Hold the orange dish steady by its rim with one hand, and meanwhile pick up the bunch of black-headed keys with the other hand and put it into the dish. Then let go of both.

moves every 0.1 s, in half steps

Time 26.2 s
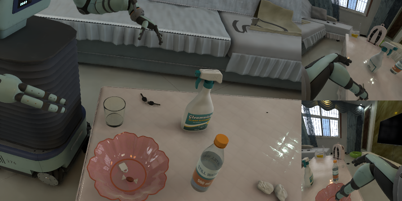C541 R459578335559565548576475440080t513490603i518589604m503590605e345577334 L513611475510556418405481475081t513510603i518411604m503411605e429606546

R498496501 L498498501
hold
R498498501 L498496501
R498500501
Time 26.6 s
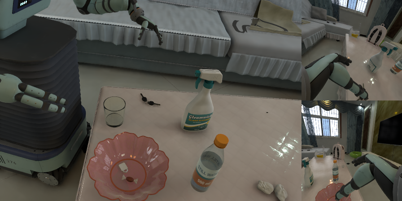C541 R459578335559565548576475440080t513490603i518589604m503590605e345577334 L513610475510556418405481475081t513510603i518411604m503411605e429606546

R498500501e500494496
R498500501e499490494
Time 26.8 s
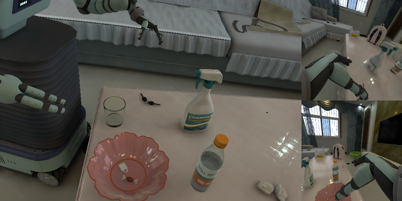C541 R459579335559565548576475440080t513490603i518589604m503590605e345577334 L513610475510557418405481475081t513510603i518411604m503411605e429606546

R498500501e500494496
R498500501e500496496
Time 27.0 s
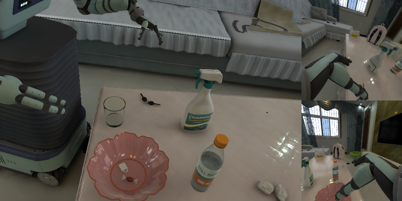C541 R459579335559565548576475440080t513490603i518589604m503590605e344576333 L513610475510557418405481475081t513510603i518411604m503411605e429607546

R498502501
R498502501
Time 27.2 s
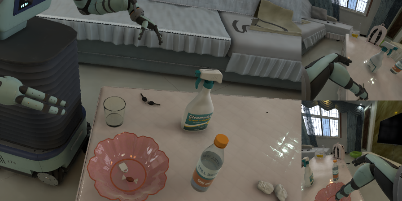C541 R459580335559565548576475440080t513490603i518589604m503590605e344576333 L513611475510557418405481475081t513510603i518411604m503411605e429607546

R498502501e501500497 Le507506501
R498504501
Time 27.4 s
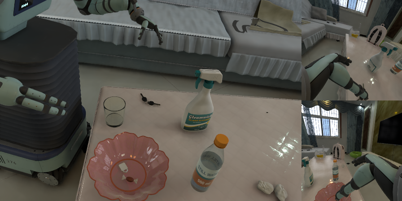C541 R459580335559565548576475440080t513490603i518589604m503590605e344576333 L513610475510557418405481475081t513510603i518411604m503411605e430607547

R500504500e503502496 Le509508505
R498504501
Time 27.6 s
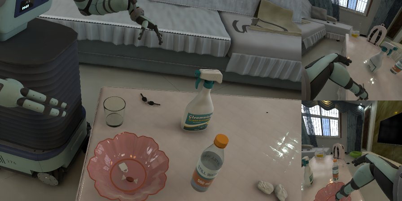C541 R459581334559565548576475440080t513490603i518589604m503590605e344576333 L513610475510557418405481475081t513510603i518411604m503411605e430608547

R498506501e501504497 Le508510503
R498504501
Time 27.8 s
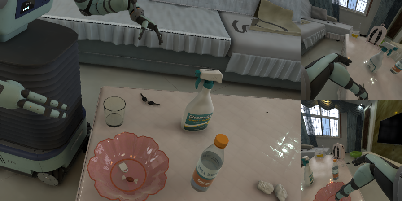C541 R459582335559565548576475440080t513490603i518589604m503590605e344576333 L513610475510557418405481475081t513510603i518411604m503411605e431609547

R498506501e501504497 Le511510504
R498504501e501504497
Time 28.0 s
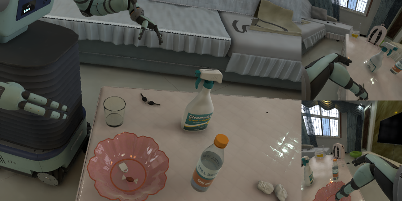C541 R459583335559565548576475440080t513490603i518589604m503590605e344577333 L513610475510557418405481475081t513510603i518411604m503411605e432610548

R498506501
R498506501e502506499 Le508506503
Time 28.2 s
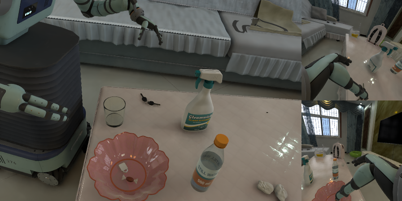C541 R460584334559565548576475440080t513490603i518589604m503590605e344577333 L514611475510557418405481475081t513510603i518411604m503411605e433611548

R496506502e500506500
R498506501e504508498
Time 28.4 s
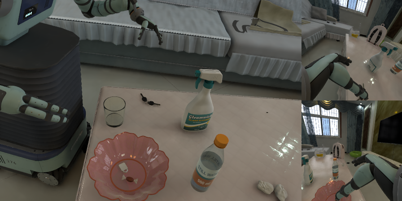C541 R459585335559565548576475440080t513490603i518589604m503590605e343578334 L513610475510557418405481475081t513510603i518411604m503411605e433612549

R500506500
R498506501e502506499 Le511508504
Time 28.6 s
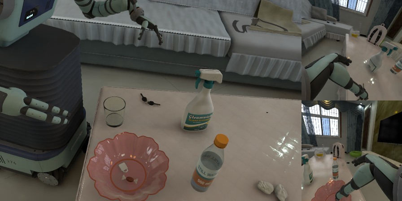C541 R460586335559565548576475440080t513490603i518589604m503590605e343579334 L513610475510557418405481475081t513510603i518411604m503411605e434612549

R496506502e502506499
R498508501e504506498
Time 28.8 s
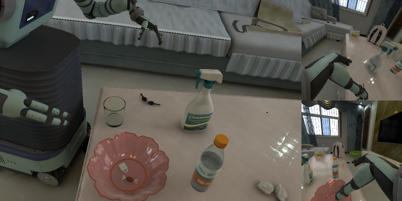C541 R459587335559565548576475440080t513490603i518589604m503590605e343579334 L513611475510557418405481475081t513510603i518411604m503411605e435613550

R500506500e505506497
R498506501e502506499
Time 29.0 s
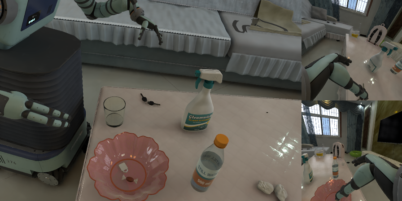C541 R460588335559565548576475440080t513490603i518589604m503590605e343580334 L513611475510557418405481475081t513510603i518411604m503411605e437614551

R496506502e504506500
R496504502e499498498
